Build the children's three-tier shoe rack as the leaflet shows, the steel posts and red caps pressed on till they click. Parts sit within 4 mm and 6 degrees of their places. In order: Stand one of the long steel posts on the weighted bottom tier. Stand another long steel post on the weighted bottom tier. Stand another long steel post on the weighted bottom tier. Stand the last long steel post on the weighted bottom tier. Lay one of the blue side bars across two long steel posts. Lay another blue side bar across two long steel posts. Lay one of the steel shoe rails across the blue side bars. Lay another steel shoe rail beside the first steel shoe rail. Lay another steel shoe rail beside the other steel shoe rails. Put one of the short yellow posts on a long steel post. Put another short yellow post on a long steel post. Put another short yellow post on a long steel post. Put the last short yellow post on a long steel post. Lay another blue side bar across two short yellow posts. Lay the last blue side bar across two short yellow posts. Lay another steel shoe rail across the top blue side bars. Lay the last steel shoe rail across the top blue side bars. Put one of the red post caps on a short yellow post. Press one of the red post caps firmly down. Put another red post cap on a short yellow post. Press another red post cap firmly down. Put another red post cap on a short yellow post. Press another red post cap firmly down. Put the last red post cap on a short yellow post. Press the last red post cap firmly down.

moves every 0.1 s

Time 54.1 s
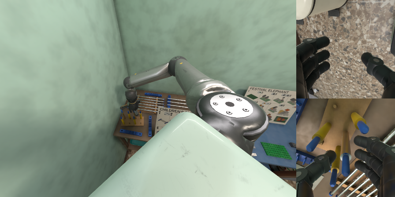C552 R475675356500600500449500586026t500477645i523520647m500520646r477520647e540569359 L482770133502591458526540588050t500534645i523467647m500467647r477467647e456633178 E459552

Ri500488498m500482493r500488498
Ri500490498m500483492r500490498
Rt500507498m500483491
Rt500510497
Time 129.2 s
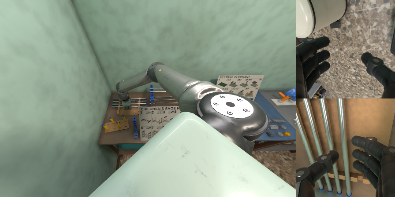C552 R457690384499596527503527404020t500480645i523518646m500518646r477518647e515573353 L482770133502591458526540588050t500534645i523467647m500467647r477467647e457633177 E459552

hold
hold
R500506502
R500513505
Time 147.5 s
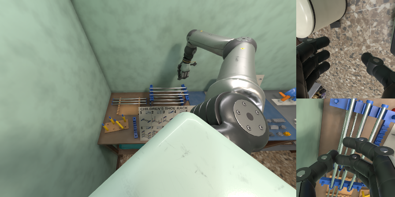C552 R575634416499600498534499406000t500480646i523505645m500492634r477504644e591544347 L481770133502591458526540588050t500534645i523467647m500467647r477467647e455633177 E459552

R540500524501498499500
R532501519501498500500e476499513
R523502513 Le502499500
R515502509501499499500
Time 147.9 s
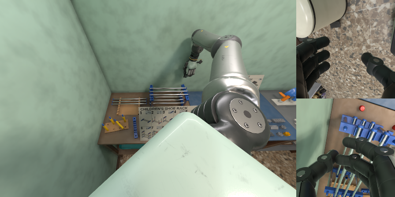C552 R587635423499600499536499407000t500480646i523505645m500492634r477504644e581545352 L481770133502591458526540588050t500534645i523467647m500467647r477467647e456633177 E459552

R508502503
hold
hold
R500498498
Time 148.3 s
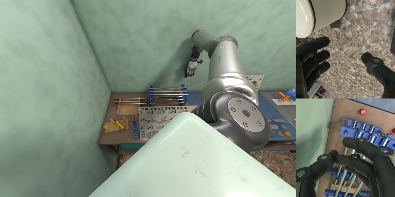C552 R589635424499600499537499407000t500480646i523505645m500492634r477504644e578546354 L481770133502591458526540588050t500534645i523467647m500467647r477467647e456633177 E459552

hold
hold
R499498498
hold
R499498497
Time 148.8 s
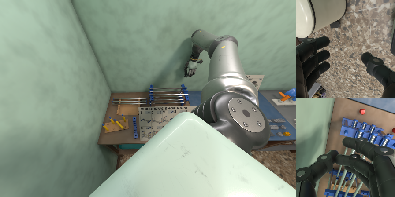C552 R589635424500600499536499407000t500480646i523505645m500492634r477504644e579546353 L481770133502591458526540588050t500534645i523467647m500467647r477467647e456633177 E459552

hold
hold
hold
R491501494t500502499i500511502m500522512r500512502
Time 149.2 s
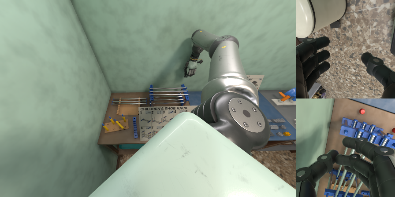C552 R588635424499600499536499407000t500480646i523505645m500492634r477504644e579545353 L481770133502591458526540588050t500534645i523467647m500467647r477467647e456633177 E459552

R481503488t500499499i500515502m500521512r500516503
R469504480t500495499i500516502m500524510r500517502
R457506474m500517504
R450508470500499500500
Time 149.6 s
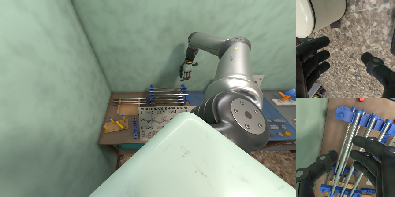C552 R575638417500600499537500407021t500478645i523520647m500516646r477520647e588545348 L481770133502591458526540588050t500534645i523467647m500467647r477467647e456633177 E459552

R449509469
R448509469
R448509470500499501500e497498501
R448510470 Le499500500
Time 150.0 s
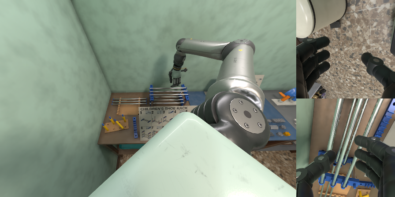C552 R553642404500600500538500407029t500476645i523522647m500522647r477523647e590546347 L481770133502591458526540588050t500534645i523467647m500467647r477467647e457633178 E459552

R449509469499499501500
R450509469
R449509470500499500500
R449510469e475497513
